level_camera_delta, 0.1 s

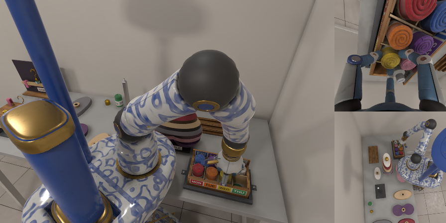R 217 657 469, 8 98 18, 41 -20 89, 40, tips 0 -28 146, 25 14 146, -23 13 146. Base. Camera 740, -1 60 80, 100 2 0

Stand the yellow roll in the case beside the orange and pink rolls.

R502500499500500500485t500515495i482489491m518489492 B500500500
